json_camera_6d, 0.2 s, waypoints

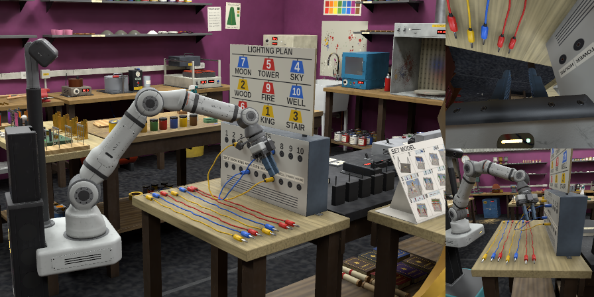R 190 87 2126, 44 90 -3, 46 -20 87, 30. Base. Camera 1587, 0 -98 -22
{"arm": {"position": [0.190, 0.087, 2.126], "rotation": [-0.775, 0.390, 0.498, 0.459, -0.196, 0.867], "gripper": 0.030}, "base": [0.000, 0.000, 0.000]}

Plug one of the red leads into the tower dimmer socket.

{"arm": {"position": [0.216, 0.136, 2.110], "rotation": [-0.711, 0.327, 0.623, 0.603, -0.173, 0.778], "gripper": 0.030}, "base": [0.000, 0.000, 0.000]}
